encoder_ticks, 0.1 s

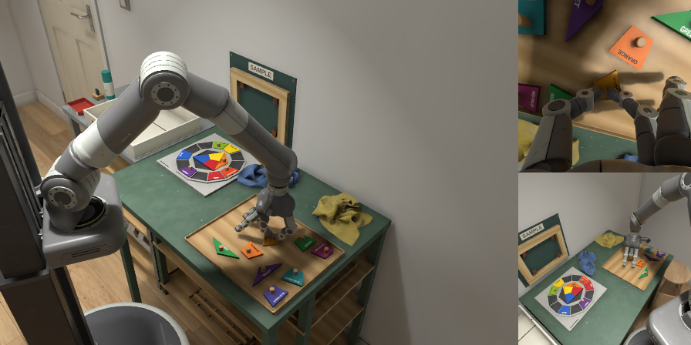R joints 21 38 14 103 -25 48 -147, 592 -92 36, -2 1 -100, -70 72 2, 8, tips 0 -18 175, 30 109 170, 0 14 177, -30 112 168. Torso joints 721. Camera 187 -997 1009, 29 75 -60, 94 -35 2
2286,2479,2204,3225,1768,2592,371,8,0,-18,175,30,109,170,0,14,177,-30,112,168,721

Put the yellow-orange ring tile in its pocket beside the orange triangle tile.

2286,2476,2205,3225,1768,2595,369,0,0,-7,171,30,109,169,0,-2,171,-30,109,170,721
